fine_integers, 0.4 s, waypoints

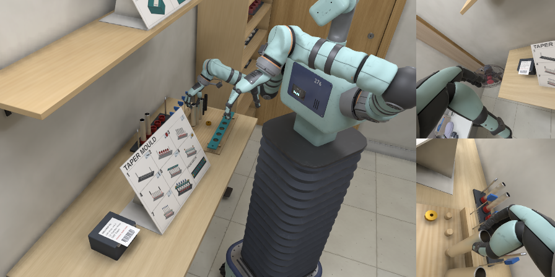R 235 -509 149, 0 0 -100, 100 -7 0, 18, tips 13 25 104, 18 55 105, 3 55 105. L 439 113 551, 0 0 -100, -100 0 0, 81, tips 13 10 103, 18 -89 104, 3 -90 105. Base. Camera 949 743 1067, -43 -67 -61, -86 51 5
23515,-50921,14872,-22924,-21454,3,1796,1267,2469,10431,1823,5530,10543,333,5520,10517,43910,11328,55144,-22225,22195,71,8060,1268,1031,10332,1784,-8903,10426,340,-8953,10525,0,0,0

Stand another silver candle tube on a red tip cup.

23423,-50990,15719,-22912,-21450,14,296,1414,4043,9918,1717,4233,10147,359,4945,10340,43887,11358,55128,-22229,22198,62,8060,1268,1031,10332,1784,-8903,10426,340,-8953,10525,4,3,2
